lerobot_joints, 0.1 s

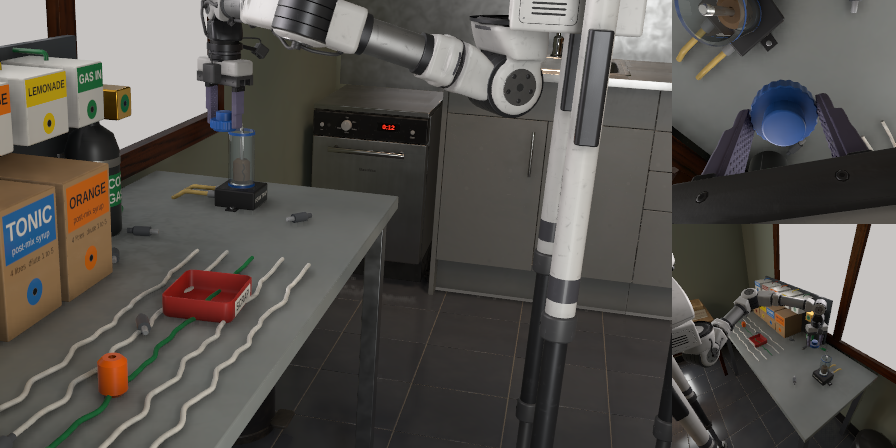R joints -30 107 94 89 72 86 -119, 773 -149 200, 0 0 -100, -88 48 0, 57. Torso joints 630. Base. Camera 269 1542 547, 15 -94 -30, -98 -17 4
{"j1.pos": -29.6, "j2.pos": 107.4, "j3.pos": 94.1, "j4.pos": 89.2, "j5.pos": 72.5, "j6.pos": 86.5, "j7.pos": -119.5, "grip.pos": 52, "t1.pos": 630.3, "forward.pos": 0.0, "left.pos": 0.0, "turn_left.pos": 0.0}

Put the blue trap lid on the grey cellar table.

{"j1.pos": -30.7, "j2.pos": 105.5, "j3.pos": 94.5, "j4.pos": 90.4, "j5.pos": 74.4, "j6.pos": 85.6, "j7.pos": -109.5, "grip.pos": 43, "t1.pos": 630.3, "forward.pos": 0.0, "left.pos": -0.1, "turn_left.pos": 0.0}
